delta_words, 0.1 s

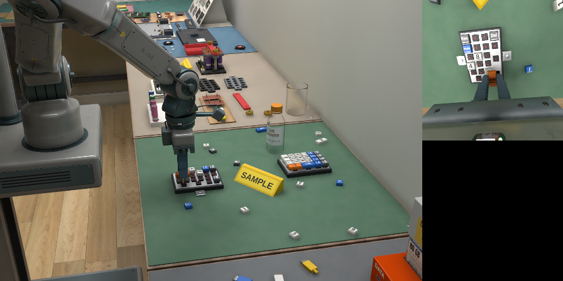R -79 603 1070, -1 100 0, 17 1 -99, 16. Base. Camera 652, -1 44 90, 100 2 0

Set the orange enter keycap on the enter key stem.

R right 3 down 4 near 10 tipaway 0 close 5
